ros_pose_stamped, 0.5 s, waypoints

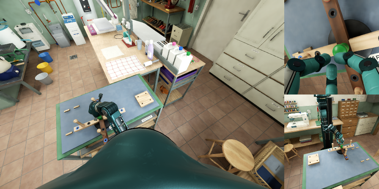R 387 301 168, 11 41 -91, -49 -77 -41, 9, tips 0 -11 153, 12 7 153, -11 7 153. Base. Camera 103 -2 793, 57 -3 -82, -5 -100 0
pose: {position: {x: 0.3871, y: 0.3013, z: 0.1678}, orientation: {x: -0.941, y: 0.259, z: 0.001, w: 0.218}}
gripper: {position: 0.0086}
thumb: {thumb_x: 0.0000, thumb_y: -0.0108, thumb_z: 0.1527}
index: {index_x: 0.0121, index_y: 0.0070, index_z: 0.1526}
middle: {middle_x: -0.0113, middle_y: 0.0065, middle_z: 0.1528}
base: {forward: 0.0000, left: 0.0000, turn_left: 0.000}

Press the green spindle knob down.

pose: {position: {x: 0.3877, y: 0.3026, z: 0.1633}, orientation: {x: -0.941, y: 0.258, z: 0.002, w: 0.220}}
gripper: {position: 0.0000}
thumb: {thumb_x: 0.0000, thumb_y: -0.0048, thumb_z: 0.1527}
index: {index_x: 0.0047, index_y: 0.0026, index_z: 0.1522}
middle: {middle_x: -0.0031, middle_y: 0.0017, middle_z: 0.1514}
base: {forward: 0.0003, left: 0.0000, turn_left: 0.001}
